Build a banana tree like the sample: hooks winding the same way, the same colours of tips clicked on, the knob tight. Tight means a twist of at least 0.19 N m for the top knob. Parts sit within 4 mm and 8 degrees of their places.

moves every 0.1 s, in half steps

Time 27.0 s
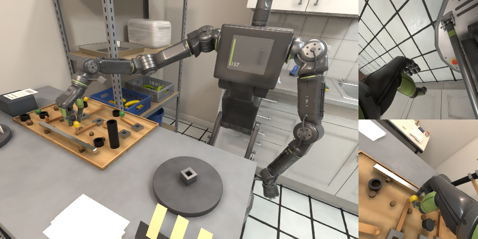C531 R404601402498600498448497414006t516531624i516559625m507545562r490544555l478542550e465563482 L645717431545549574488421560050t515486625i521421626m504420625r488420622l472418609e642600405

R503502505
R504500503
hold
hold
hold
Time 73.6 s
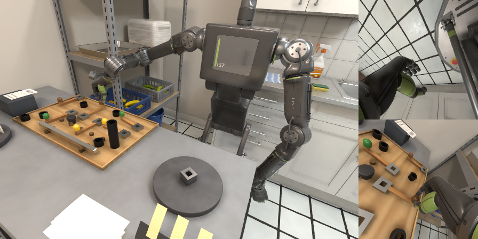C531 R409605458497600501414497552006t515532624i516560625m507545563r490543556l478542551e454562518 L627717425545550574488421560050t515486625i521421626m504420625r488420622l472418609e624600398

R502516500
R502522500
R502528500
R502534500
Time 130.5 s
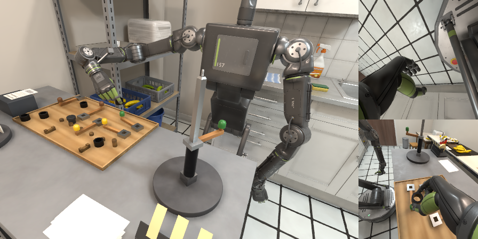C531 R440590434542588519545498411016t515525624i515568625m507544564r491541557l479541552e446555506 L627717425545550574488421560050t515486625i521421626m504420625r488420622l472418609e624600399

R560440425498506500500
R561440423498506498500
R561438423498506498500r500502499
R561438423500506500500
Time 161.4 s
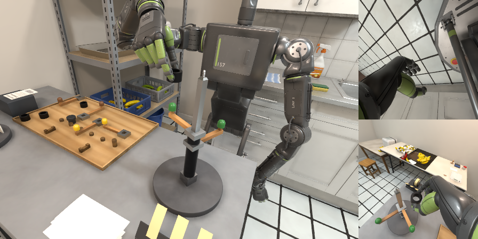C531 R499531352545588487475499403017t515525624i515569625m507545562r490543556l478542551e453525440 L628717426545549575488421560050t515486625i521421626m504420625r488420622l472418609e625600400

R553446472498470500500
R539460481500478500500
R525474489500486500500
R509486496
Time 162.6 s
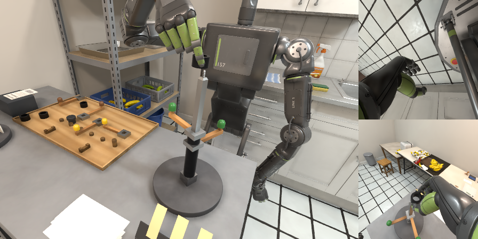C531 R513521346547588496497497400017t515525624i515569625m507545562r490543556l478542551e461520431 L628718426545549575488421560050t515486625i521421626m504420625r488420622l472418609e625600400

R516512510498500500500
R509518506t500514497
R503526505e493512507
R501532504
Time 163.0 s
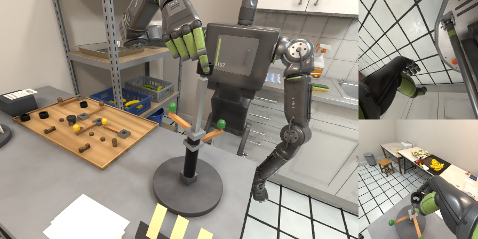C531 R515526347547588495497496400017t515525624i515569625m507545562r490543556l478542551e460523432 L628718426545549575488421560050t515486625i521421626m504420625r488420622l472418609e625600400

R499544504
R499558504
R499574504
R499586506
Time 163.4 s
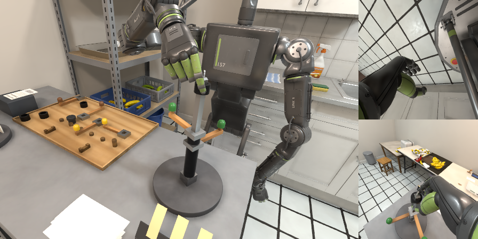C531 R515536348547588495497496400017t515525624i515569625m507545562r490543556l478542551e457530434 L628718426545549575488421560050t515486625i521421626m504420625r488420622l472418609e625600400

R499590506
R499586506e490544520
R499576506
R499560504
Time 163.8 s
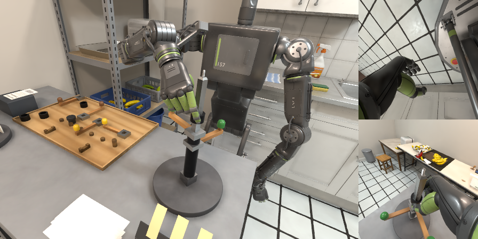C531 R515555348547588495497496400016t515525624i515569625m507545562r490543556l478542551e455540438 L628717426545549575488421560050t515486625i521421626m504420625r488420622l472418609e624600400

R499538504
R502516502t500510498i502489498
R502504502t500503499i501496499
Rt500499500i500501500
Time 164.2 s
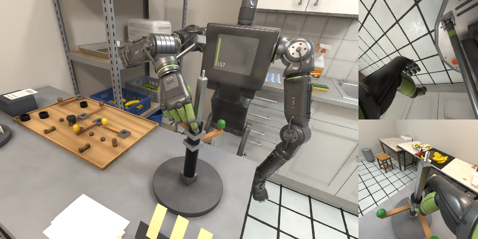C531 R515563348547588495497496400017t515525624i515569626m507545562r490543556l478542551e455543439 L628718426545549575488421560050t515486625i521421626m504420625r488420622l472418609e624600400

Rt500497500i500503500
Rt500495500i500505500
Rt500490500i500509500m500499505r500498504l501498503
Rt500493500i500507500m500499506r500499503l500499503
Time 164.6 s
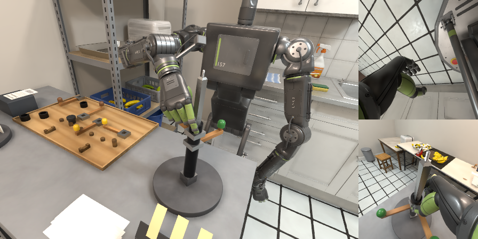C531 R515563348547588495497496400023t515521624i515573626m507545563r490543556l478542551e455543439 L628718426545549575488421560050t515486625i521421626m504420625r488420622l472418609e624600400

Ri500503500m500501507r500498507l501498505
Rm499500506r500499504l500499503
Rm499499505r500500504
Rm500499504r500500502l500500502
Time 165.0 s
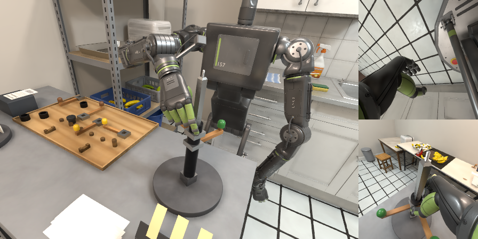C531 R515563348547588495497496400031t515515624i515578626m506544572r490541563l478539556e455543439 L628718426545549575488421560050t515486625i521421626m504420625r488420622l472418609e624600400

Rr500500502
R500496502r500500502
Rr500500502l501500502
Rr500499501
Rr500499501
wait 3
R499498504
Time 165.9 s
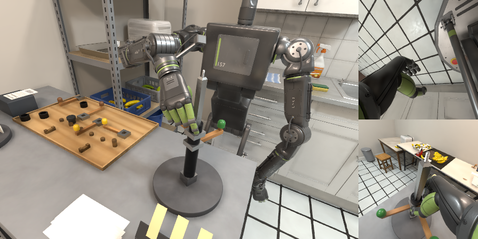C531 R515562348547588495497496400031t515515624i515578626m506543574r490540566l479539560e455543439 L628718426545549575488421560050t515486625i521421626m504420625r488420622l472418609e624600400

hold
R499498504
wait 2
R495490503t500497500i500503500
R489478504
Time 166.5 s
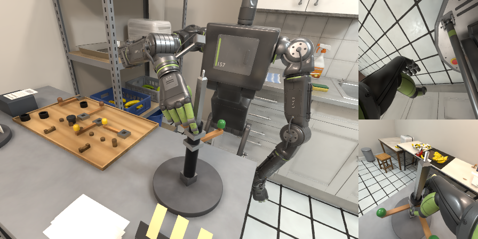C531 R514562349547588495497496400032t515514624i515579626m506543574r490540566l479539560e455543439 L628718426545549575488421560050t515486625i521421626m504420625r488420622l472418609e624600400

R479460504
R470450506500502502500
R457454512500504500500
R443466519500506500500
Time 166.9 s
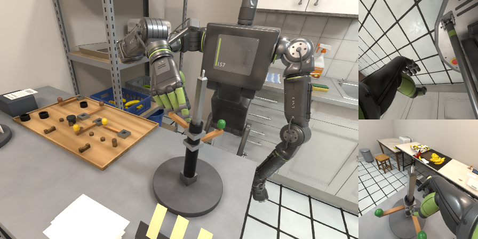C531 R508553350547588495496496400035t514512624i515581626m506543574r490540566l479539560e453539441 L628718426545549575488421560050t515486625i521421626m504420625r488420622l472418609e624600400

R429492526500510500500
R421516535502514500500e467502559
R414536540502518502500
R412546541500520502500
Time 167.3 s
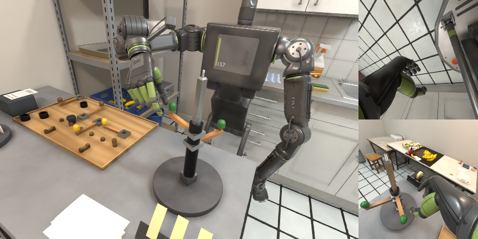C531 R493554355546588491488497401035t514512624i515581626m506543574r490540566l479539560e446539453 L628717426545549575488421560050t515486625i521421626m504420625r488420622l472418609e624600400

R412550541500520500500
R411550543502518500500
R415548546502518502500
R422548551500520502500
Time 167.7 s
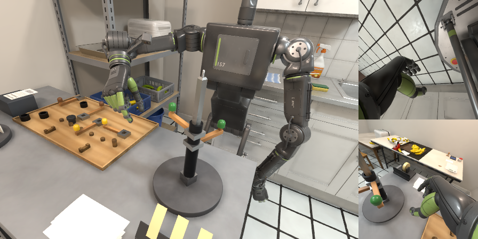C531 R471567365543589484472497404035t514512624i515581626m506543574r490540566l479539560e442543469 L628717426545549575488421560050t515486625i521421626m504420625r488420622l472418609e624600400

R432550562500520502500
R442550572502518502500
R454548582502518500500
R461548588502520500500
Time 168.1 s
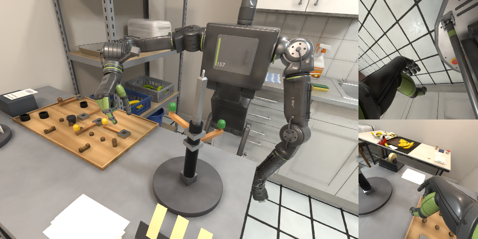C531 R458578380540589479458497409035t514512624i515581626m506543574r490540566l479539560e440544488 L628717426545549575488421560050t515486625i521421626m504420625r488420622l472418609e624600400

R463548590502520500500
R465548591502518502500
R467550589502518502500
R469552583502518500500
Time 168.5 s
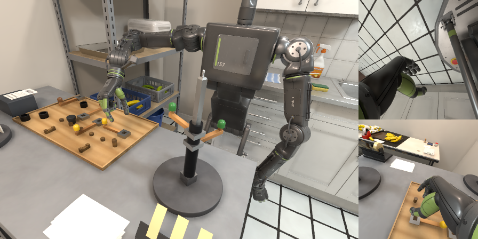C531 R449590399535590474445497417035t514512624i515581626m506543574r490540566l479539560e443538508 L628717426545550574488421560050t515486625i521421626m504420625r488420622l472418609e624600400

R475550570500516500500
R481546553500514500500
R490538531502510500500
R495526513502506500500
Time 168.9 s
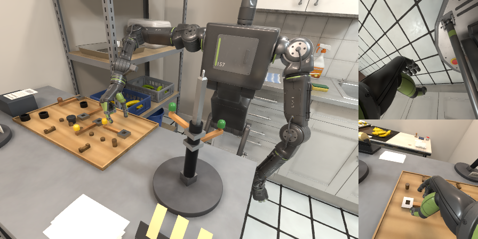C531 R444600411533590470436498423035t514512624i515581626m506543574r490540566l479539560e445533516 L628717426545550574488421560050t515486625i521421626m504420625r488420622l472418609e624600400

R501514504
R502502500500502500500
hold
hold
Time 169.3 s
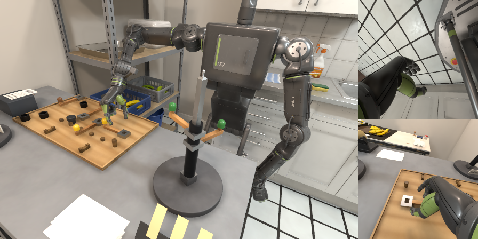C531 R444602411532590470435498424035t514512624i515581626m506543574r490540566l479539560e445533516 L628717426545550574488421560050t515486625i521421626m504420625r488420622l472418609e624600400

hold
hold
hold
R504498499
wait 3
R505504497
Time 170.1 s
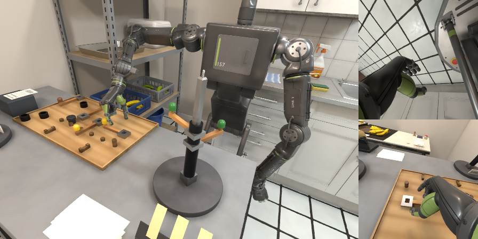C531 R444602411532590470435498424035t514512624i515581626m506543574r490540566l479539560e445533516 L628717426545550574488421560050t515486625i521421626m504420625r488420622l472418609e624600400

R509514494
R514528491
R517538489
R517540487
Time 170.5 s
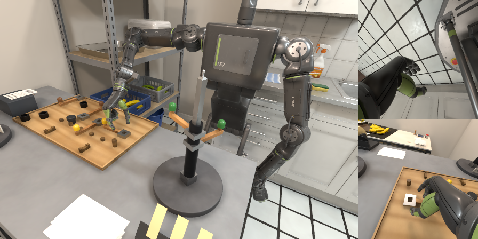C531 R447608409532590470435498424035t514512624i515581626m506543574r490540566l479539560e445537513 L628717426545550574488421560050t515486625i521421626m504420625r488420622l472418609e624600400

R517536489
R512524492500502502500
R509514496t500506500i500495500
R505506497
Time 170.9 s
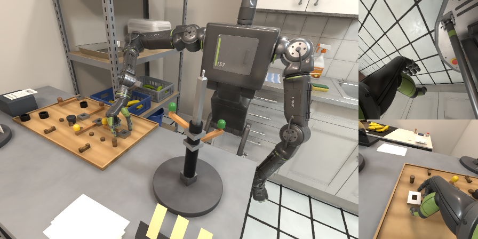C531 R449614407531590470434498425034t514513624i515580626m506543574r490540566l479539560e444541511 L628717426545550574488421560050t515486625i521421626m504420625r488420622l472418609e624600400

Ri500495500
R502498500t500505500i500495500
Rt500504500i500494500
Rt500504500i500499500
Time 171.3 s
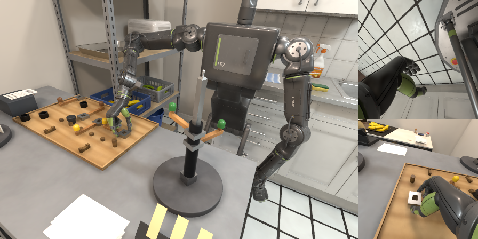C531 R449614407531590470434498425025t515518624i515574626m507543574r490540566l479539560e444542510 L628717426545550574488421560050t515486625i521421626m504420625r488420622l472418609e624600400

R502500500t500504500
Ri500495499
Rt501511498i502486497m500500498r500500498l500500498
Rt502519496i503478495m500500497r500500497
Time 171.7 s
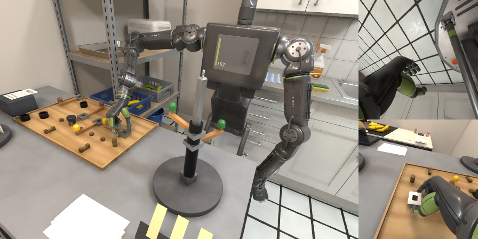C531 R449614407531590470434498425023t515519625i515572625m507543574r490540566l479539559e444542510 L628717426545550574488421560050t515486625i521421626m504420625r488420622l472418609e624600400

Rt502522494i503478494m500500497r500500497l501500497
R500498498500500500500t501523494m500500497r500500497
R502492498m500500497r500500497l501501498
R502482498t500516497i501486497m500500497r500500497l500500498
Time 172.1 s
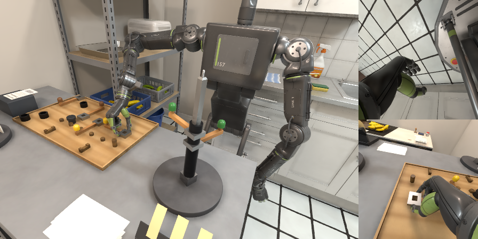C531 R449614407532590470434498425022t515520624i516570625m507544570r490540562l479540556e444542510 L628717426545550574488421560050t515486625i521421626m504420625r488420622l472418609e624600400

R504464499t501510498i501491498m500500497r500500497l500500498
R507444495500498500500m500500497l500500498
R512426482500494500500m500500497r500501497l500501498
R519418467500488500500t501513498i501488498m500500497l500501498
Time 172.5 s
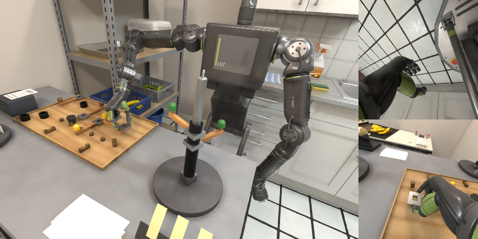C531 R450604406532590471436498423023t515520624i515571625m507544566r490540559l479540553e444538511 L628717426545550574488421560050t515486625i521421626m504420625r488420622l472418609e624600400

R529418449500482500500t501515497i501486497l500501498e490500471
R538420436500476500500t501517496i502484496m500501498r500501499e486508450
R542422427500474500500t501519496i502481495l500501499
R544426423500472500500t501521495i503479494m500501499r499501499
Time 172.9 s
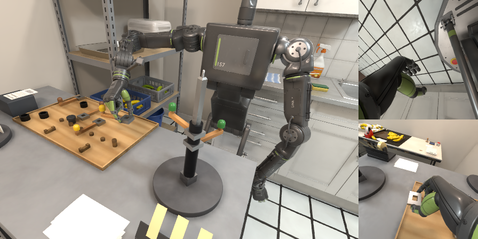C531 R457587393537590477449498414022t515520624i515571625m507544563r490541557l478541551e441540501 L628717426545550575488421560050t515486625i521421626m504420625r488420622l472418609e624600400

R547424422498472500500t501522495r499501499
R547424422498472500500r500501499
R547424422500472500500r500501499
R546424424500474500500
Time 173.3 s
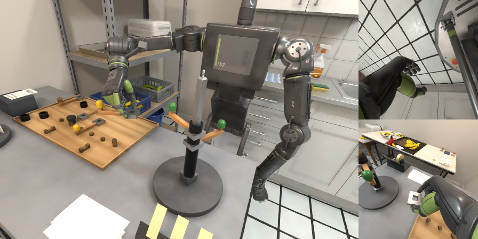C531 R467571376541590485469498405022t515521624i515571625m507545563r490542556l478542551e440542481 L628717426545549574488421560050t515486625i521421626m504420625r488420622l472418609e624600400

R546424424498474502500
R544426423498472502500
R546424424500472500500
R546424424500474500500e536460393
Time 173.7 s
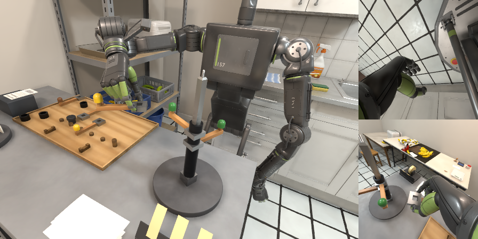C531 R477555360543590494490498401022t515521624i515571625m507545563r490543556l478542551e445539457 L628717426545549574488421560050t515486625i521421626m504420625r488420622l472418609e624600400

R551426429500474500500e543452399
R556428436500472500500
R566430448498472500500
R576430460498472500500
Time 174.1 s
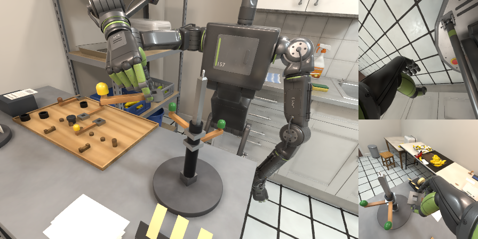C531 R489540345544590503511498401022t515521624i515571625m507545563r490543556l478542551e455529437 L628718426545549575488421560050t515486625i521421626m504420625r488420622l472418609e624600400

R583430472498472502500
R588432481500474502500
R582440486500476500500
R571450490500480500500
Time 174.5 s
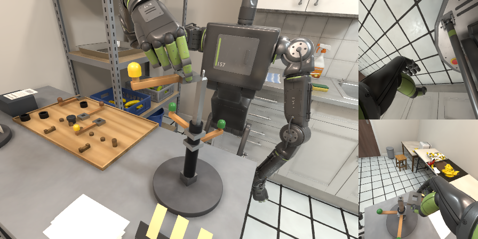C531 R507526341542590512531498405022t515521624i515571625m507545563r490543556l478542551e469519423 L628718426545549575488421560050t515486625i521421626m504420625r488420622l472418609e624600400

R550464494498486500500
R531476498498492500500
R512486500500496498500
hold
